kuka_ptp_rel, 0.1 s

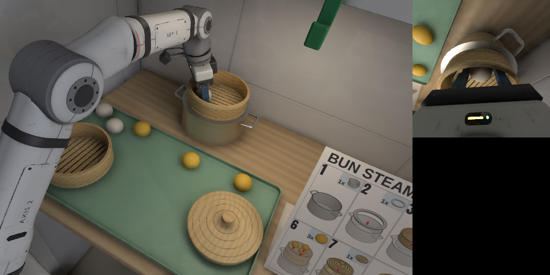R joints -5 34 66 -9 71 47, 722 23 918, 16 -14 -98, 64 77 0, 57. Torso joints 288. Camera 145 -322 1432, 62 33 -72, 58 -80 13

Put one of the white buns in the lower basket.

PTP_REL {A1 0.00, A2 -0.08, A3 -1.56, A4 0.08, A5 1.62, A6 -0.26}
GRIP(57.1)
